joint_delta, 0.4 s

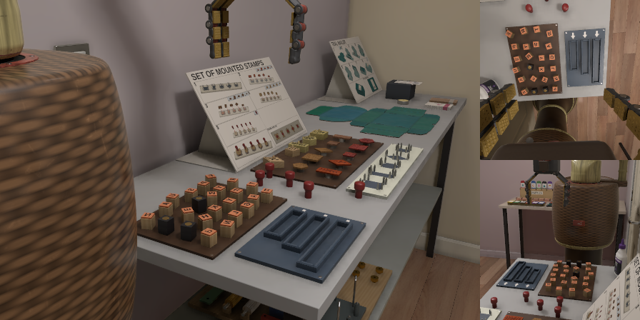R joints 9 10 27 110 0 33 -10, 494 -75 305, 0 0 -100, 2 -100 0, 130. Torso joints 418. Camera -181 -488 395, 79 52 -32, 55 -84 1

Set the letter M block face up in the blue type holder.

R416551516465496470479462
